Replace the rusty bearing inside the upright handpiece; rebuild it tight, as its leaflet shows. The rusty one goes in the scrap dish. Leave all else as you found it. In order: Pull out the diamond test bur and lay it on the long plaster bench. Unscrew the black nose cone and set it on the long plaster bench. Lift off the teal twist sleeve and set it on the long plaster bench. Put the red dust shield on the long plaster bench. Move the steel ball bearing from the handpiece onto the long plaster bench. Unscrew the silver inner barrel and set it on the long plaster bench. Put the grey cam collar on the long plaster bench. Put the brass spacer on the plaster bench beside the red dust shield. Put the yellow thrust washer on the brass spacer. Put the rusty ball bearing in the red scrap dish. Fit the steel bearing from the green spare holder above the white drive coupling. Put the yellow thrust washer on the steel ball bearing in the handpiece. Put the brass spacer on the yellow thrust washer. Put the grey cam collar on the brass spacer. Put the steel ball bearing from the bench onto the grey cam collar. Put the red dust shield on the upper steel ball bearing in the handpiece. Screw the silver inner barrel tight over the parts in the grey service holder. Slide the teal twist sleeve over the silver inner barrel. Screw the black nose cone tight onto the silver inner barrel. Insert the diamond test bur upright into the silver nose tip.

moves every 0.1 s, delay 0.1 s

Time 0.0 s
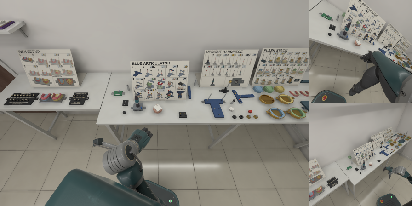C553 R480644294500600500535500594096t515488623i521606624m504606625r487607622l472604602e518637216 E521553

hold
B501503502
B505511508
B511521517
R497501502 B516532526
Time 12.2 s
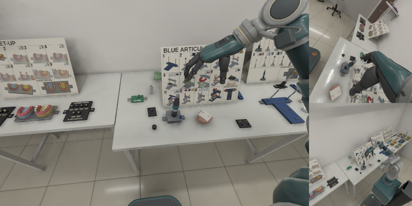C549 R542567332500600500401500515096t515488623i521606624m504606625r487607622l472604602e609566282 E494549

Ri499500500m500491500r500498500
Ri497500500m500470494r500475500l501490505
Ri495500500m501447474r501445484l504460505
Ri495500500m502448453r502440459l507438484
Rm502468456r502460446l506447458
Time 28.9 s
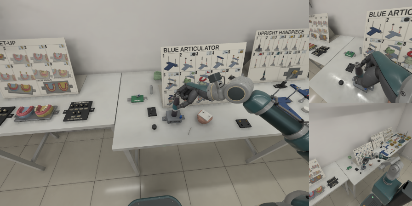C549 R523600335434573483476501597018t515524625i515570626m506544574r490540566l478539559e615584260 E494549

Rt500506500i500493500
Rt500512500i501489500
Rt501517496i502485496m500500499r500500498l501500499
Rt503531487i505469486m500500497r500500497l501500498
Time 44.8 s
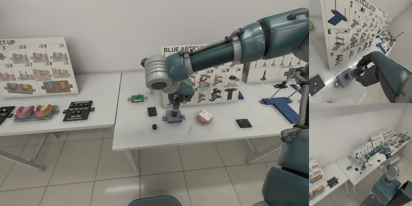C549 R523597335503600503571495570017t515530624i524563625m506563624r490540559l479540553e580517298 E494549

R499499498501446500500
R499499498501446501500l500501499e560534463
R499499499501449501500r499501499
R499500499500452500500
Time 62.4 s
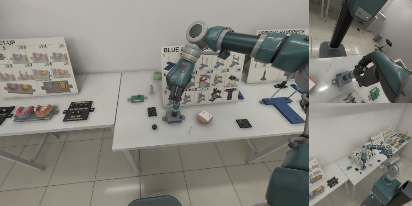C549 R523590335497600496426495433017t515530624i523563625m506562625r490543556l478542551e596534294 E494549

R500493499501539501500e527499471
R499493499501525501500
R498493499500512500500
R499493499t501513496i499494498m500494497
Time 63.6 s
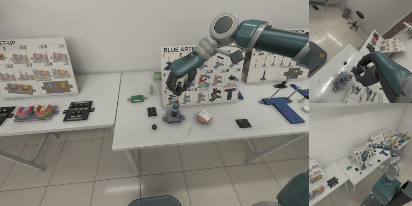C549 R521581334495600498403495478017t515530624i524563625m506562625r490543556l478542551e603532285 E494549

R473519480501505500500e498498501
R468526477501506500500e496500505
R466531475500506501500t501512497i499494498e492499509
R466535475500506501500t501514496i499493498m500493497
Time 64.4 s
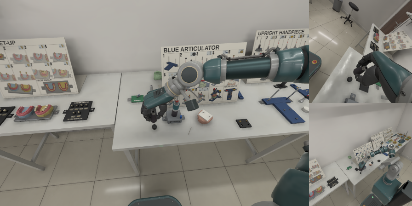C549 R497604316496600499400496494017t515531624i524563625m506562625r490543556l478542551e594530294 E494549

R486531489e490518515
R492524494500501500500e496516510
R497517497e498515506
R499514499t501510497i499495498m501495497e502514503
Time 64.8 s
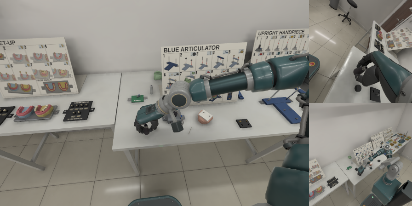C549 R490619311495600499400495498017t515531624i523563625m506562625r490543556l478542551e589537301 E494549

R500513499e502514502
R499512499m500495498e502513502
R499509499e503512501
R499506499e503509500
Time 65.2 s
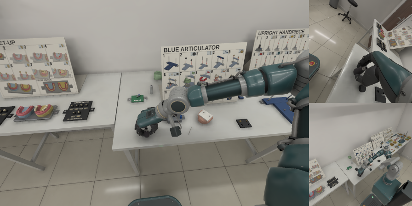C549 R490624311495600499400495498017t515530624i523563625m506562625r490543556l478542551e589541302 E494549

R499504499
R499503499t500505499i500497500m500497499
Rt500499500i501500500m501500500
R499501499i500501500m500501500
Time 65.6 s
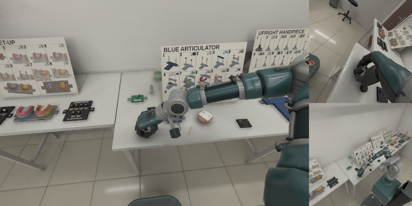C549 R490626311495600500400495498017t515530624i523564625m506562625r490543556l478542551e589543302 E494549

Rt500499500i499502500m500502500
Rt500498500i499503500m500503500
Rt500498500i500503500m500503500
Rt500498500
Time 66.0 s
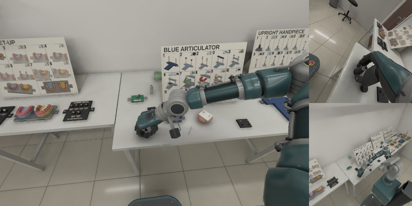C549 R490626312495600500400495498022t515528624i523566625m506564625r490543556l478542551e589543302 E494549

R499498499t500498500i500502500m500504500r500498502l500499501
R500493499t500498500i500501500r500499504l501498505
R500487499r500497505l500498504
R499483499i500501500r500499506l501498504
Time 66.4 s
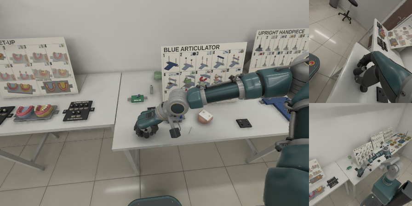C549 R491624312495600500400495498028t514525624i523568625m506569625r490541559l478540553e590542301 E494549

R499478499l501499504
R499474499r500500504l501500504
R499473498e506488493
R499476499r500500502l500500502
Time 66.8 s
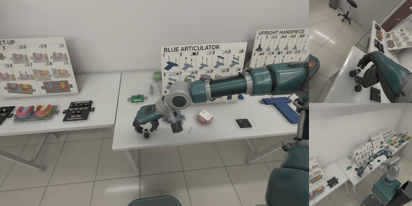C549 R491614312495600500400495498029t514525624i523569625m506569626r490540564l479539558e592538299 E494549

R501478501500501500500
R505478503500503500500
R513472509500505500500
R523466516500508500500e522493476
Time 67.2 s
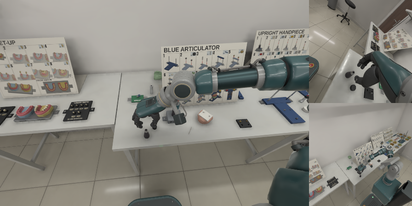C549 R492606312495600500400495500029t514525624i523569625m506569626r490540566l479539560e594536296 E494549

R530464521500511500500
R533467522500512500500
R533472523500512499500
R532476523500512499500
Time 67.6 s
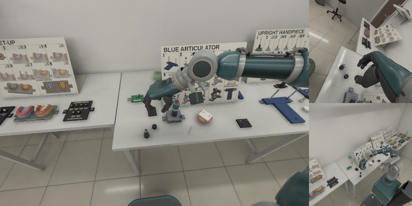C549 R505590322494600501402494516029t514525624i523569625m506569626r490540566l479539560e606534283 E494549

R531480523500512499500e514501481
R532482522500511500500e511501483
R527485518500509500500
R517490512500506499500
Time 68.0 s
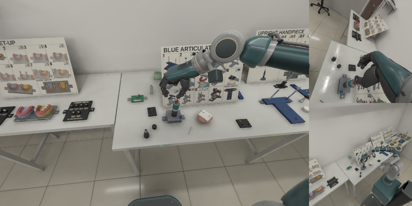C549 R519582332495600501406494533029t514525624i523569625m506569626r490540566l479539560e611535276 E494549

R508495506500504499500
hold
hold
hold
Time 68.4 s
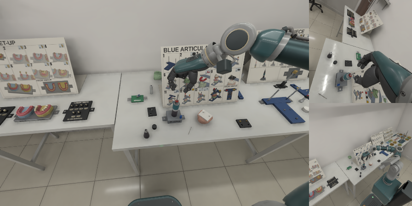C549 R523580335495600501407495538029t514525624i523569625m506569626r490540566l479539560e611535275 E494549

R499504499
R498510499
R498516499
R499521499
R500527499
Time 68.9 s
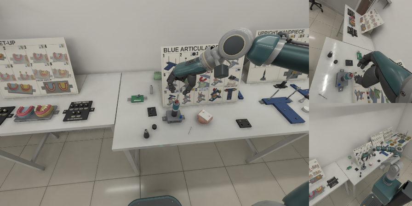C549 R523584335495600501407495537029t514525624i523569625m506569626r490540566l479539560e611536276 E494549

R499532498e501507501
R499529498
R499522499
R499517499
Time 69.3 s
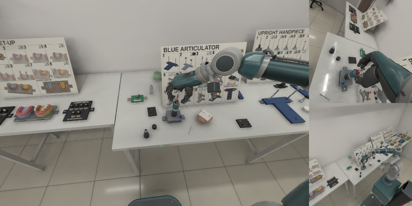C549 R523597335495600501407495537029t514525624i523569625m506569626r490540566l479539560e611540277 E494549

R499512499
R499508499
R499506499t501502500i500499500m500497499
R499503499t501504500i500496500m500495499
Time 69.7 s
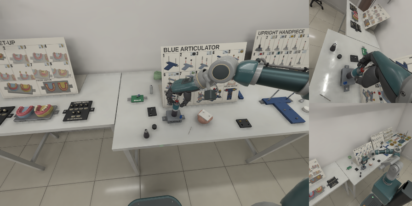C549 R523602335495600501407495537029t514525624i523569625m506569626r490540566l479539560e611541277 E494549

R499501499m500495500
Rt500504500i500496500m500496500
Rt500499500i500496500m500501500
Rt500504499i500499500m500498499
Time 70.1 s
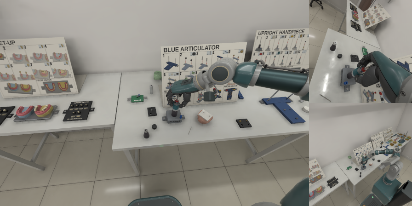C549 R523603335495600501407495537023t515527624i523566625m506566626r490540566l479539560e611541278 E494549

Rt501510497i500497499m500496498r500500497l500500498
Rt501513497i500497499m500494498l501500497
Rt501509498m500496499r500500497
Rt501509498i499496499m500495498r500500497l501501497
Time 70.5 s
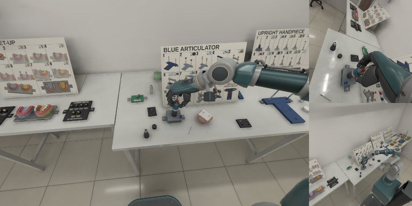C549 R523603335495600501407495537022t515529624i524566625m506566625r490540563l479539557e611541277 E494549

R499497499r500500497
R499493499l500500498
R499488499r500500497l500500498
R499484499
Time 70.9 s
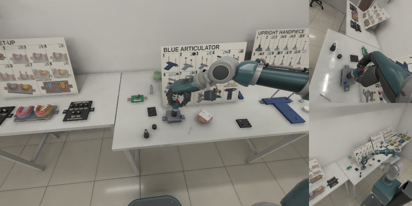C549 R523601335495600502407495537022t515528624i523566625m506565625r490540560l479540554e611541277 E494549

R499480499m500495499r500501497l500501498
R499477499
R499475499e500492497
R499475499r500501499l500501498e500491497
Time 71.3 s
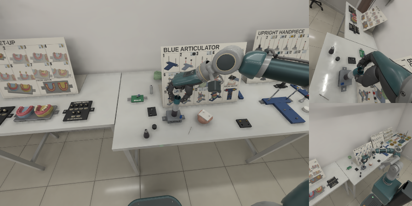C549 R523593335495600501407495538022t515528624i523566625m506565625r490541558l478541553e611540276 E494549

R499475499e499492498
R499477499
R499479499r499501499
R498482499
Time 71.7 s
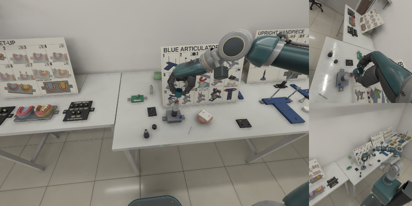C549 R523583335495600502407495537022t515528624i523566625m506565625r490542557l478541551e611536275 E494549

R494488497500499500500
R488494496500498500500
R478501494500496499500
R469508492500494500500
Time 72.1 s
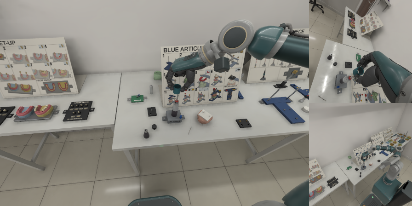C549 R518579334496600501406495535022t515528624i523566625m506565625r490542556l478541551e608533278 E494549

R464513492501493500500e484492520
R463516491501493500500e480492522
R463518490500493500500t500510498i500495499m500494498r500501500e479495523
R463520490500493501500e478499524
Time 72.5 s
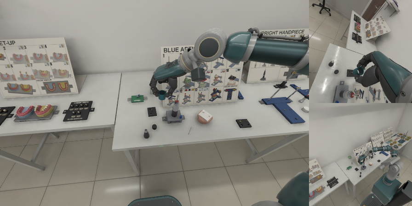C549 R505584331496600501403496526022t515528624i523566625m506565625r490542556l478541551e603530285 E494549

R463520491500493501500t500511497e477500524
R464521491500493500500t501512496i499495498m500493497e473501525
R464522491500493500500t501513496e472502524
R463522491501493501500i499494498e470504524
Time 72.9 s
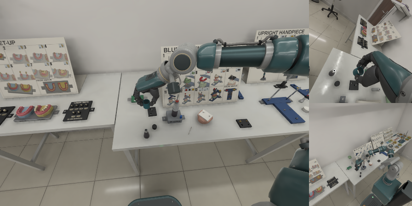C549 R489593327496600500401496515021t515529624i524565625m507565625r490543556l478541551e592529296 E494549

R463524491501493501500e468508524
R464526491500493500500i499495499e467509523
R464531491500493500500e466511522
R466533492501493501500e466515520
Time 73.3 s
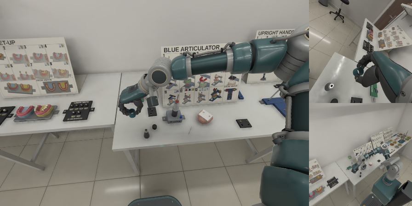C549 R474604324496600500400496505021t515529624i524565625m507565625r490543556l478541551e578531306 E494549

R475530493500495501500
R485525495500497500500
R493518497
R497514498
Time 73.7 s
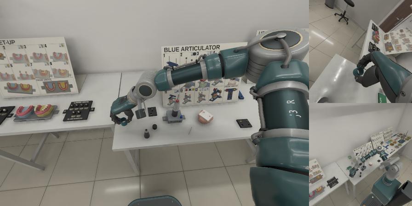C549 R465617321496600500400496498021t515529624i524565625m507565625r490543556l478541551e566537313 E494549

R500513499
R500513499
R499510499
R499508499
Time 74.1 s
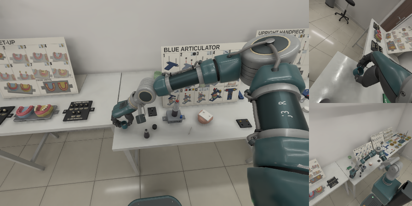C549 R464623321495600500400495498021t515529624i524565625m507565625r490543556l478541551e564541314 E494549

R499506499
R500504499t502510498i499496499m499495498
R500502499t501503500i500499500m500498500
R499501499t500499500i500501500m500501500
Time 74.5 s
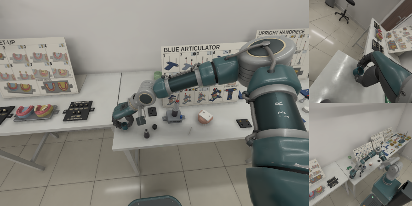C549 R465625321495600500400495498022t516528624i524565625m506565625r490543556l478541551e564542314 E494549

Rt499499500i500501500
R499500499t499498500i500502500m500502500
Rt500498500i500503500m500503500
Rt500497500i500503500m500504500
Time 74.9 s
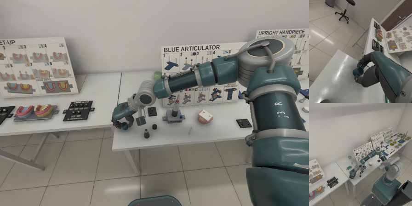C549 R465625322495600500400495498026t515526624i524567625m507567625r490543556l478541551e564542315 E494549

Rr500499502l500499501
Rt500498500i500502500m500502500l500499504
R499498499m500501500r500498506l501498504
R499495499t500499500r500499504l501499505e501494499
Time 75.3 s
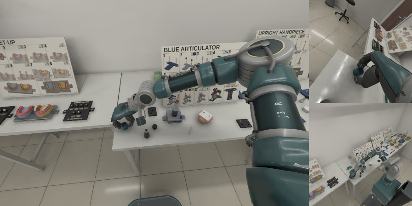C549 R465625321495600500400495498032t515523624i524570625m507571625r490542558l478540553e564542315 E494549

R500491499t500499500l501500502e502492498
R499487498r500500502l500500502e504494498
R499484499r500500502l500500502
R499485499
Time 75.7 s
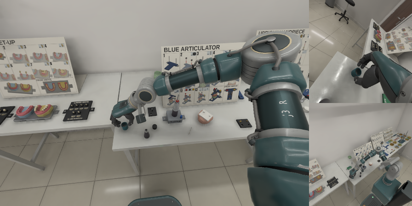C549 R465621321495600500400495498033t515523624i524571625m507571625r490541562l478540556e564539314 E494549

R502485500500501500500r500500502
R507482501500502500500r500500502l501500502
R517476503500503500500
R529468505500506500500e533486482
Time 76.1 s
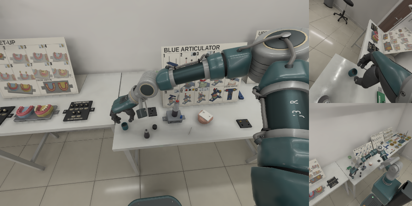C549 R467613322495600500400495500033t515523624i524571625m507571625r490541565l479539559e567537312 E494549

R538465507500508500500r500499501e540485476
R541467508500508500500e540490474
R540470508500508500500e539494473
R540473508500508499500e536497472
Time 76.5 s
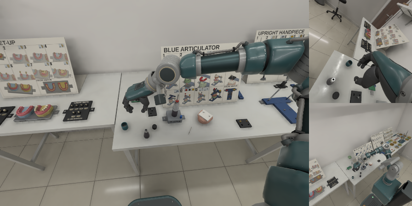C549 R483599326494600501401494511033t515523624i524571625m507571625r490540566l479539560e583531303 E494549

R540475508500508499500e533500472
R540477508500508499500e531503472
R541478508500508499500e528504472
R541480509500508499500e526506472
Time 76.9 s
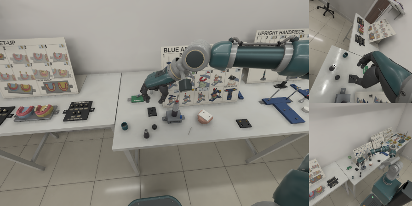C549 R501589330495600502403495523033t515523624i524571625m507571625r490540566l479539560e598530291 E494549

R540482509500508500500e524507472
R539485508500508500500
R533488506500506499500
R522492504500504499500
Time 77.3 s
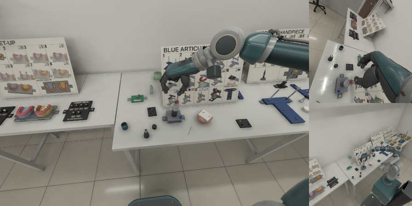C549 R518581334495600502406494534033t515523624i524571625m507571625r490540566l479539560e608533279 E494549

R510496502500503500500
R503498500
hold
hold
